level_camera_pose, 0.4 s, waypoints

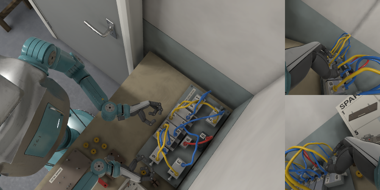R 22 1268 38, 81 22 54, 55 0 -83, 15, tips 18 26 106, 17 68 108, 7 44 74. L 58 1269 231, 79 27 -55, -57 0 -82, 15, tips 18 -26 106, 17 -68 108, 7 -43 74. Base. Camera 1406, -1 97 26, 100 1 0
R505817260581522554555500417015t500500500i500500500m500500500 L514817308579527445443500418015t500500500i500500500m500500500 B500500500

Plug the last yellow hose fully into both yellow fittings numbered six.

R496800253581522554556500417016t499499500i500501500 L505800314579527445443500418016t499501500i500499500
